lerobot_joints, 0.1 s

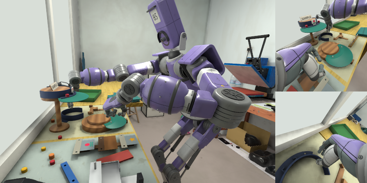R joints 106 3 -47 21 13 -86 86, 712 -226 46, -1 8 -100, 30 -95 -8, 20, tips 15 29 124, 24 64 125, 6 65 125, -10 40 66. L joints 79 65 -48 114 92 -59 14, 471 161 116, -23 -35 -91, -84 54 0, 3, tips 18 -34 106, 19 -60 107, 7 -44 74, -10 -40 66. Torso joints 367. Base. Camera 572 756 379, -30 -92 -24, -95 30 4
{"right_j1.pos": 105.8, "right_j2.pos": 2.9, "right_j3.pos": -47.0, "right_j4.pos": 20.9, "right_j5.pos": 13.3, "right_j6.pos": -86.3, "right_j7.pos": 86.4, "right_grip.pos": 21, "right_thumb_x.pos": 15.0, "right_thumb_y.pos": 29.0, "right_thumb_z.pos": 124.4, "right_index_x.pos": 23.8, "right_index_y.pos": 63.8, "right_index_z.pos": 125.2, "right_middle_x.pos": 6.4, "right_middle_y.pos": 64.6, "right_middle_z.pos": 125.0, "right_ring_x.pos": -10.0, "right_ring_y.pos": 40.4, "right_ring_z.pos": 66.3, "left_j1.pos": 78.8, "left_j2.pos": 64.9, "left_j3.pos": -47.7, "left_j4.pos": 113.9, "left_j5.pos": 92.4, "left_j6.pos": -58.9, "left_j7.pos": 13.8, "left_grip.pos": 3, "left_thumb_x.pos": 17.6, "left_thumb_y.pos": -33.7, "left_thumb_z.pos": 106.5, "left_index_x.pos": 18.6, "left_index_y.pos": -60.2, "left_index_z.pos": 107.4, "left_middle_x.pos": 6.6, "left_middle_y.pos": -43.6, "left_middle_z.pos": 73.8, "left_ring_x.pos": -10.2, "left_ring_y.pos": -40.2, "left_ring_z.pos": 65.8, "t1.pos": 367.2, "forward.pos": 0.0, "left.pos": 0.0, "turn_left.pos": 0.0}

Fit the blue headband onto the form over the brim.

{"right_j1.pos": 106.3, "right_j2.pos": 1.2, "right_j3.pos": -45.0, "right_j4.pos": 15.6, "right_j5.pos": 11.9, "right_j6.pos": -82.6, "right_j7.pos": 85.1, "right_grip.pos": 21, "right_thumb_x.pos": 15.1, "right_thumb_y.pos": 28.8, "right_thumb_z.pos": 124.4, "right_index_x.pos": 23.8, "right_index_y.pos": 63.9, "right_index_z.pos": 125.2, "right_middle_x.pos": 6.4, "right_middle_y.pos": 64.6, "right_middle_z.pos": 124.9, "right_ring_x.pos": -10.0, "right_ring_y.pos": 40.4, "right_ring_z.pos": 66.7, "left_j1.pos": 78.6, "left_j2.pos": 64.9, "left_j3.pos": -47.8, "left_j4.pos": 113.9, "left_j5.pos": 92.4, "left_j6.pos": -58.7, "left_j7.pos": 13.7, "left_grip.pos": 3, "left_thumb_x.pos": 17.7, "left_thumb_y.pos": -33.7, "left_thumb_z.pos": 106.5, "left_index_x.pos": 18.6, "left_index_y.pos": -59.3, "left_index_z.pos": 107.3, "left_middle_x.pos": 6.6, "left_middle_y.pos": -43.4, "left_middle_z.pos": 73.6, "left_ring_x.pos": -10.2, "left_ring_y.pos": -40.1, "left_ring_z.pos": 65.5, "t1.pos": 368.4, "forward.pos": -0.2, "left.pos": -0.1, "turn_left.pos": 0.0}
